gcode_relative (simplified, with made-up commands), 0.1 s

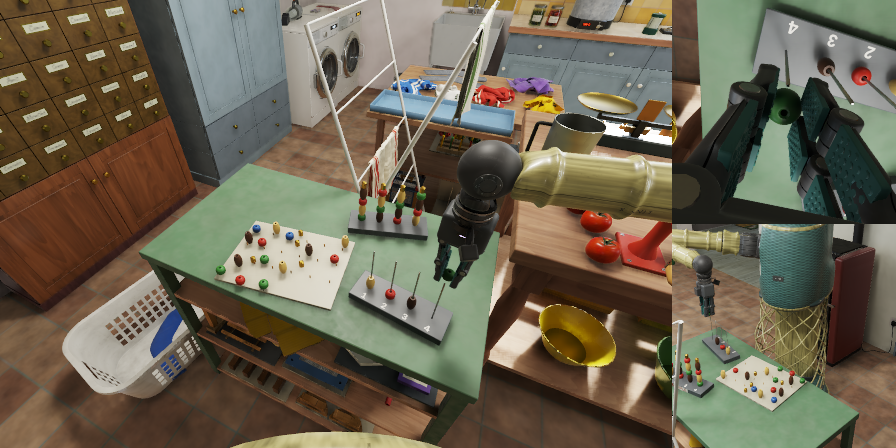R 539 -224 185, 0 0 -100, 54 84 0, 20. Base. Head 0 43. Camera 133 -1 681, 74 0 -68, 0 -100 0

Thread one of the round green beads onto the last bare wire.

G91 G1 X-3.0 Y2.1 Z-0.6 A0.0 B0.0 C0.0 S17.0
